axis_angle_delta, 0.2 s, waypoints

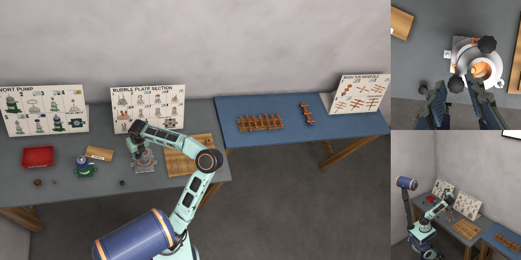R 464 86 188, 0 0 -100, 34 -94 0, 34. Base. Camera -142 161 1598, 44 -25 -86, -20 -96 18

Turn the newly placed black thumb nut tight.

position: 0.0 0.0 -0.1; rotation: 0.00 0.00 1.00 26.6
base: 0.0 0.0 0.0
